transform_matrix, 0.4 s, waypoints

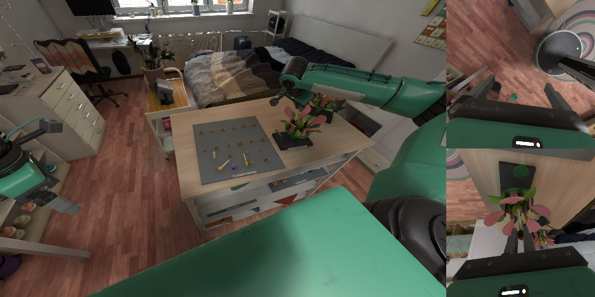R 533 -536 1072, 7 -59 -81, 99 13 -1, 13. L 411 284 1104, -1 1 -100, -83 -55 0, 110. Base. Camera 136 -19 1448, 60 -24 -76, -36 -93 1
right matrix: -0.108 0.992 0.071 0.533 0.801 0.129 -0.585 -0.536 -0.589 -0.006 -0.808 1.072; gripper: 0.013
left matrix: 0.554 -0.833 -0.006 0.411 -0.833 -0.554 0.005 0.284 -0.007 0.002 -1.000 1.104; gripper: 0.110
base: 0.000 0.000 0.000

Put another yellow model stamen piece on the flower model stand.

right matrix: -0.289 0.917 0.274 0.541 0.654 0.398 -0.643 -0.555 -0.699 -0.006 -0.715 1.031; gripper: 0.000
left matrix: 0.565 -0.825 -0.006 0.411 -0.825 -0.565 0.005 0.285 -0.007 0.002 -1.000 1.103
base: 0.000 0.000 0.001
